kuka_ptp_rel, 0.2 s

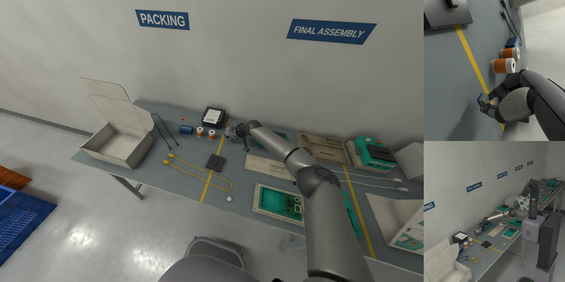R joints 80 12 83 54 -75 -36 -64, 639 78 38, 42 -2 -91, 4 100 0, 3, tips 13 28 104, 14 50 105, 5 37 57, -8 34 51. Torso joints 752. Base. Camera 125 23 620, 61 19 -77, 30 -95 0

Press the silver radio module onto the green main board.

PTP_REL {A1 4.33, A2 11.11, A3 -4.47, A4 16.75, A5 -3.87, A6 3.05, A7 8.16}
GRIP(0.0)
SET_ring({ring_x 0.0, ring_y 0.0, ring_z -1.8})
